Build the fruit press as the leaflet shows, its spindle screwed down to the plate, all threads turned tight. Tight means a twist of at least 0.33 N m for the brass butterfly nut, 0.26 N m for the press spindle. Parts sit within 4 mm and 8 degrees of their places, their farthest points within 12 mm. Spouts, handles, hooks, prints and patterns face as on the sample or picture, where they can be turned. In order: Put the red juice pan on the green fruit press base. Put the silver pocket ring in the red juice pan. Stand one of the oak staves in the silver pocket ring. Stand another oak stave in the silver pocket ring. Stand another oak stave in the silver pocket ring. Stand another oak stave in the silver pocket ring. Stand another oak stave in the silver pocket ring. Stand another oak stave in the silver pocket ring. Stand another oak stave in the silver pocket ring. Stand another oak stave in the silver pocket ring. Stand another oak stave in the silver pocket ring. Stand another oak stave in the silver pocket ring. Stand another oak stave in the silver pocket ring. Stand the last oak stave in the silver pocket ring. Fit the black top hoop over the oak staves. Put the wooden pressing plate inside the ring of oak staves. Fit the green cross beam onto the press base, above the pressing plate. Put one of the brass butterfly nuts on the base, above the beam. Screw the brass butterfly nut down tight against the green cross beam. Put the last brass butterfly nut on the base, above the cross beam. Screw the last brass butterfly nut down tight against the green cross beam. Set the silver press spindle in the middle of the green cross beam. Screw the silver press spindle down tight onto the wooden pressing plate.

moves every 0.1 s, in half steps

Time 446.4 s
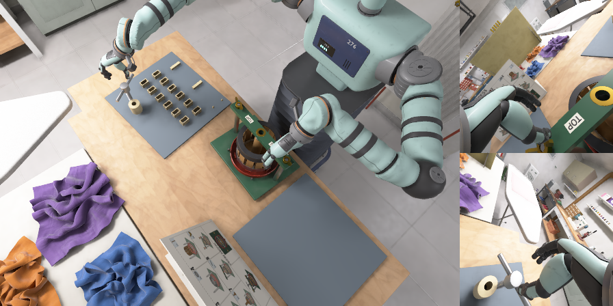C567 R413694401500600500400500506048t513509605i520569605m506569605e490645454 L542686324500600500579500561040t511485604i520432605m505432605e623653297

L553500486t503503500
L536502462t501505500
L519502470
Lt497504500
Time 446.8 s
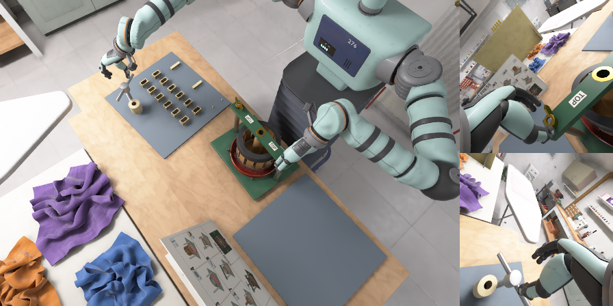C567 R414693401500600500400500506048t513509605i520569605m506569605e490645453 L550687320500600500579500561043t517488604i520432605m505432605e632653296

Lt496502500
Lt495501500
Li500503500m500502500
L505498509500504500500t497499500i500505500m500504500
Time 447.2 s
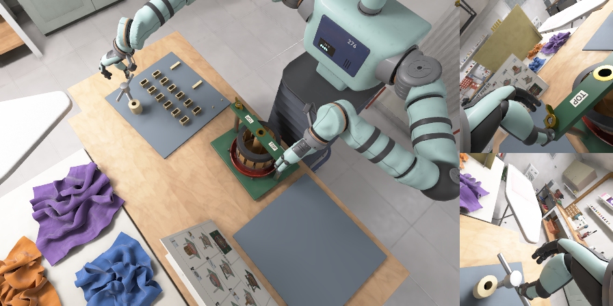C567 R413694401500600500400500506048t513509605i520569605m506569605e490645453 L549687320500600500579500561046t515491604i520432605m505432605e632653296

L508500519500506500500m500504500
L508500515500510500500i500505500m500504500
L505498507500514500500i500504500m500504500
L502498504500518500500i500504500m500504500
